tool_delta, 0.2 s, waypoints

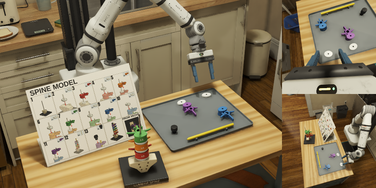R 232 956 1585, 14 82 -56, -98 3 -20, 64. Base. Camera 1893, -3 54 84, 100 6 0

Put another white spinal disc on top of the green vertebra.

R483491518498500499500 B500500500
